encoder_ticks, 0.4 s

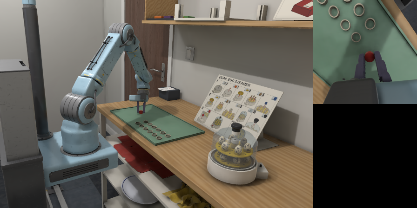R joints -28 40 1 104 -34 69 141, 465 184 58, -21 -35 -91, -87 50 1, 21. Torso joints 523. Base. Camera -208 -971 514, 53 80 -30, 84 -54 4
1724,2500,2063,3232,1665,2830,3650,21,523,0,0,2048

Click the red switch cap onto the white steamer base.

1724,2502,2063,3230,1665,2831,3649,11,523,-1,-69,2048
